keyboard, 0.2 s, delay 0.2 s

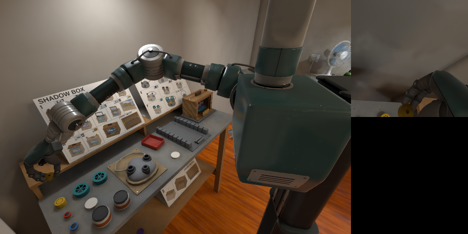R -427 417 378, -7 100 3, -94 -5 -33, 18, tips 15 30 124, 24 63 125, 7 63 125, -10 41 57, -22 41 51. Base. Camera 1447, -2 50 87, 100 4 0

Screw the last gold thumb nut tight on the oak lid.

> d30 w38 e4 j1 x14
